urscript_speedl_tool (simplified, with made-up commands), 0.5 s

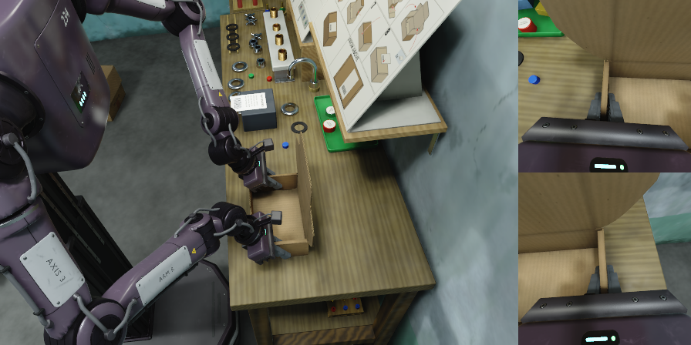R -4 893 474, 58 82 2, 6 -2 -100, 9. L -18 880 684, 58 81 11, 5 10 -99, 12. Base. Camera 916, -6 77 63, 100 8 0

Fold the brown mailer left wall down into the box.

right: speedl(in_tool([0.000, 0.001, 0.001, 0.00, 0.00, 0.00]), a=5)
right: rq_move(241)
left: speedl(in_tool([0.002, -0.002, 0.000, -0.24, -0.01, -0.17]), a=5)
left: rq_move(255)
set_base([0.000, 0.000, -0.002])
